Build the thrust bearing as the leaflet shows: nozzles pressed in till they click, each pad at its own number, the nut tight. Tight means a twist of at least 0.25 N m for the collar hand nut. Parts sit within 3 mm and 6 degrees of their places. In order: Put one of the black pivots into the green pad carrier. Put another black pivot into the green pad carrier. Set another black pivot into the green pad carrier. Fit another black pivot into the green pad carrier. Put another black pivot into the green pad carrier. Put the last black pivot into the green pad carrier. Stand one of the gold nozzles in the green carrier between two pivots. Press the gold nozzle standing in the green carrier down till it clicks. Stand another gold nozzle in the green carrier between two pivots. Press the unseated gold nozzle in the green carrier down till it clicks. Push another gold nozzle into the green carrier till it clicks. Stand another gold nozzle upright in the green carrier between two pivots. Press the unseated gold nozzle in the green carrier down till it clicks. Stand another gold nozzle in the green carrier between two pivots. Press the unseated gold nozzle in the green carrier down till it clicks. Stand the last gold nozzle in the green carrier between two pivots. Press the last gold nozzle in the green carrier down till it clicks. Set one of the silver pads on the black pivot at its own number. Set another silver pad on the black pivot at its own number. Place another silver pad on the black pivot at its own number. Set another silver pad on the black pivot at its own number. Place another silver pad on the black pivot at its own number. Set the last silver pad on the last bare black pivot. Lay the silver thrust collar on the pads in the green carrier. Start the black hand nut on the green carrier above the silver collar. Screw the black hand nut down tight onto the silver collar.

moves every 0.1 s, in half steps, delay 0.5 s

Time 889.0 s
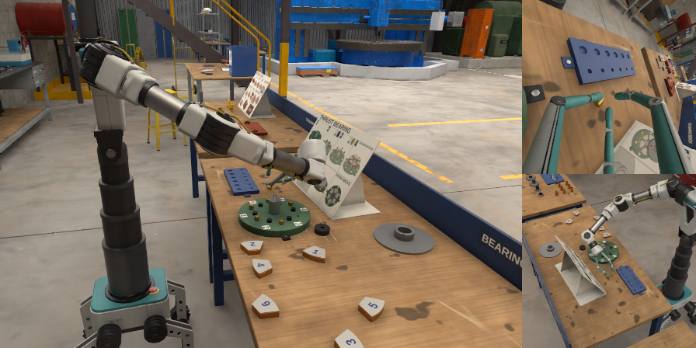C522 R510644594454560565554460574027t500480700i517510700m483510700e471571500

Rt500506500i495497500m504497500
Rt500505500i495497500m504497500
Rt500505500i495497500m504497500
Rt500499500i495497500m500499500
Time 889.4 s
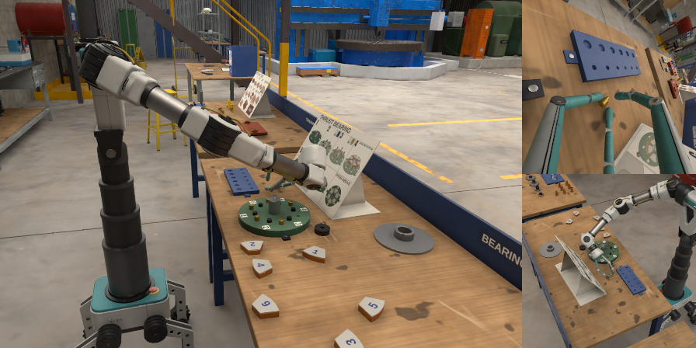C522 R510650595452560564552460576027t500480700i517510700m483510700e471574505

Rt500499500i495497500
Ri495497500
Rt500503499i496498498m504496498
Rt500508498i491495496m510493497
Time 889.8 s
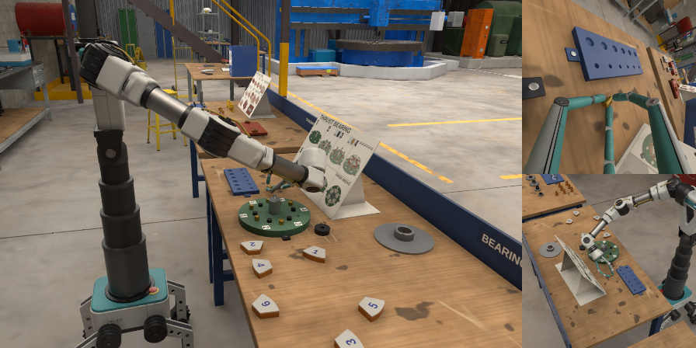C522 R510651595452560564552460576016t500486700i512507700m487509700e471576506

Rt500510497i489494495m512492496
Rm510493496
Rm509492496
hold
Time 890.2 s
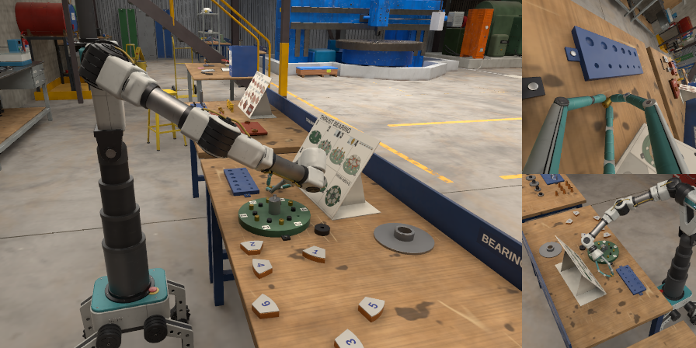C522 R510651595452560564552460576014t500486699i509505701m487509700e471576506

R498494500500498498500
R499472494502494491500
R502444487506488480500
R504410471516476458500t500506499i495498498m506493498
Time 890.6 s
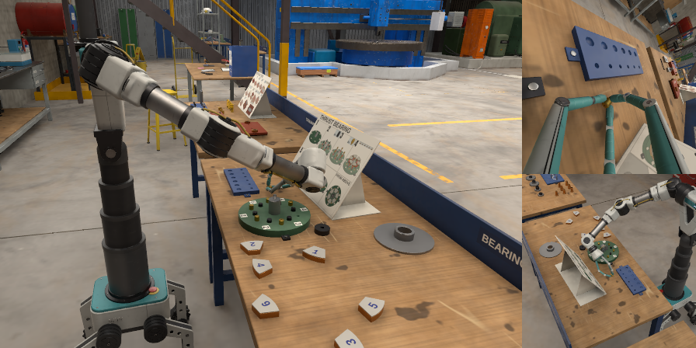C522 R509652595452560564552460576011t500488699i508504700m488509699e471576506

R509392453524464438500t500506498
R513400434527452423500
R520420418528446417500m508494497
R522446410525440413500e471454410
R525466405523438414500e467464417
